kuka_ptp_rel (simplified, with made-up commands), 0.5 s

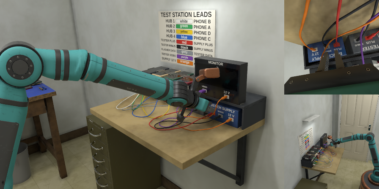R joints 16 17 98 54 13 -60, 956 -214 72, 84 -5 -54, 7 100 0, 20. Camera 67 -878 535, 59 74 -33, 77 -64 -7

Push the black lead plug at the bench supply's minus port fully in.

PTP_REL {A1 0.88, A2 2.04, A3 -0.66, A4 6.58, A5 -0.03, A6 -7.15}
